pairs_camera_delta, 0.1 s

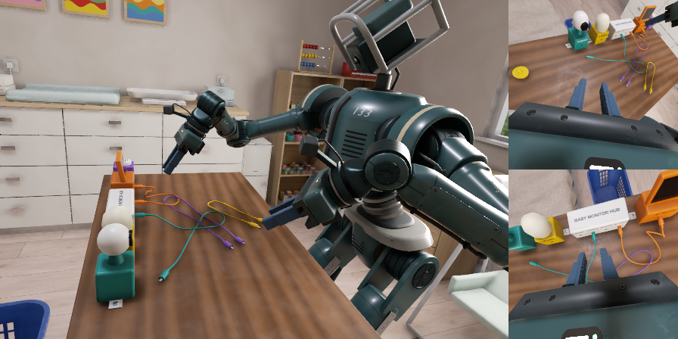R -237 -5 916, -58 81 9, -32 -33 89, 26. L 34 83 580, -74 43 51, 38 -36 85, 26. Base. Camera 476, 9 -94 -32

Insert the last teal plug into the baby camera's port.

R: position x=+0 y=+0 z=+0 | L: position x=+4 y=+28 z=-9 rotation rx=-1.7 ry=-6.4 rz=-6.7 | base forward=+0 left=+0 turn_left=+0.0
